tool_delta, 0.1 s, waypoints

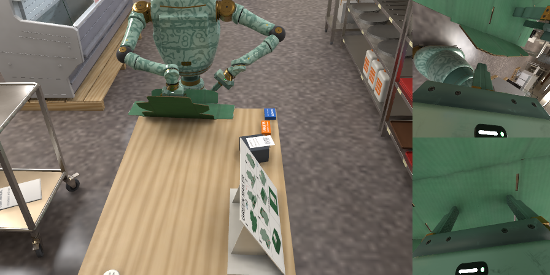R -222 1160 1908, -1 100 -7, -100 0 7, 109. L -12 1130 2032, -71 71 0, -71 -70 6, 0. Base. Camera 1176, -2 58 81, 100 4 0

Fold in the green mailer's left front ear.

R500501506500500500501 L549483486500500502500 B500500500
